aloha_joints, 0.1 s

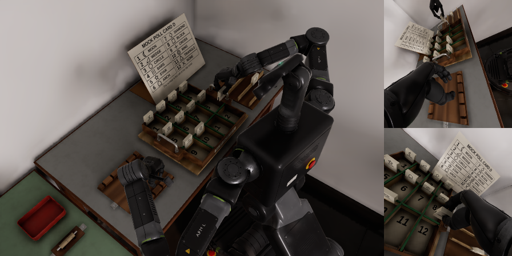R joints 107 54 -97 132 62 -73 72, 422 -150 170, 1 1 -100, 98 20 2, 10, tips 15 34 124, 24 60 125, 6 60 125, -10 43 56, -22 41 51. L joints 103 113 -89 134 116 -68 -39, 255 347 165, 0 0 -100, -54 84 0, 30, tips 15 -25 124, 24 -70 125, 7 -69 125, -10 -41 66, -22 -39 60. Torso joints 253. Base. Camera -261 634 1150, 48 -42 -77, -66 -75 1
[1.792, 1.965, -1.557, 2.335, 2.020, -1.192, -0.673, 0.31, 0.015, -0.025, 0.124, 0.024, -0.070, 0.125, 0.007, -0.069, 0.125, -0.010, -0.041, 0.066, -0.022, -0.039, 0.060, 1.873, 0.950, -1.700, 2.309, 1.083, -1.274, 1.256, 0.11, 0.015, 0.034, 0.124, 0.024, 0.060, 0.125, 0.006, 0.060, 0.125, -0.010, 0.043, 0.056, -0.022, 0.041, 0.051, 0.253, 0.000, 0.000, 0.000]

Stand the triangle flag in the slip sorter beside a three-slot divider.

[1.793, 1.966, -1.556, 2.335, 2.021, -1.193, -0.673, 0.31, 0.015, -0.024, 0.124, 0.024, -0.070, 0.125, 0.006, -0.069, 0.125, -0.010, -0.040, 0.065, -0.021, -0.039, 0.060, 1.840, 0.763, -1.688, 2.305, 1.031, -1.352, 1.428, 0.00, 0.016, 0.046, 0.120, 0.023, 0.053, 0.123, 0.005, 0.054, 0.123, -0.010, 0.043, 0.056, -0.021, 0.041, 0.051, 0.253, 0.000, 0.000, 0.000]
